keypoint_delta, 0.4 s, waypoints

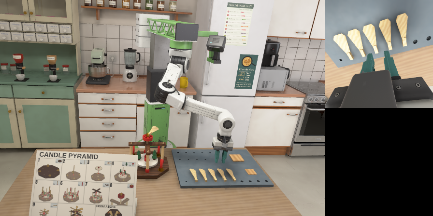R 344 708 1121, 0 100 1, 100 0 0, 26. Base. Camera 834, 2 36 93, 100 -6 0

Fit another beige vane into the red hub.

R580544487499500493499500501 B500500500
